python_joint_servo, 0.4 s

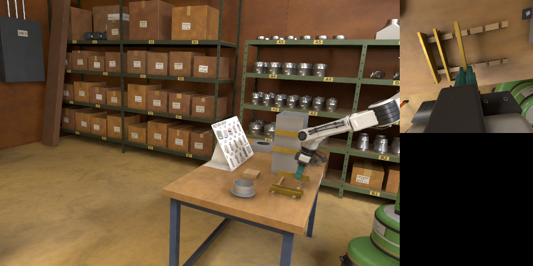R joints -8 81 116 90 -74 -53 -24, 711 -313 80, 9 -19 -98, -90 -43 -1, 6. Torso joints 467. Base. Camera 1964 495 604, -59 -78 -22, -80 60 4
arm.servo_j([-0.148, 1.416, 2.029, 1.568, -1.300, -0.927, -0.420])
arm.gripper.move(0.006)
torso.move(0.467)
base.move(0.000, 0.000, 0.000)

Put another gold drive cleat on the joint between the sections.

arm.servo_j([-0.158, 1.528, 1.991, 1.904, -1.232, -1.033, -0.731])
arm.gripper.move(0.000)
